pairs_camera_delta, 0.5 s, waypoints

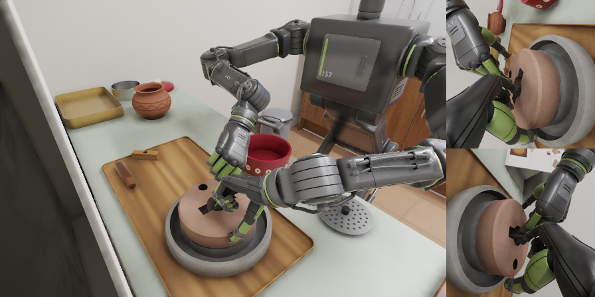R -18 75 599, -58 72 37, 10 51 -85, 47, tips 15 4 124, 15 89 126, 6 44 74, -10 41 65, -22 40 58. L 5 148 517, -54 79 30, 36 54 -76, 46, tips 15 -4 125, 15 -88 125, 6 -43 74, -10 -41 65, -22 -40 58. Base. Camera 503, -1 -83 -55

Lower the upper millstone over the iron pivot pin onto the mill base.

R: position x=-73 y=-56 z=+47 rotation rx=+0.6 ry=+5.3 rz=-1.7 grip=-1 thumb thumb_x=+0 thumb_y=+0 thumb_z=+0 index index_x=-1 index_y=+0 index_z=-1 middle middle_x=+0 middle_y=+0 middle_z=+0 ring ring_x=+0 ring_y=-1 ring_z=+1 little little_x=+0 little_y=-1 little_z=+1 | L: position x=+6 y=-40 z=-26 rotation rx=+1.3 ry=-0.6 rz=-2.4 grip=+2 thumb thumb_x=+0 thumb_y=+0 thumb_z=+0 index index_x=-1 index_y=-4 index_z=-1 middle middle_x=+0 middle_y=+0 middle_z=-1 ring ring_x=+0 ring_y=+0 ring_z=-1 little little_x=+1 little_y=+1 little_z=+1 | base forward=+0 left=+0 turn_left=+0.0
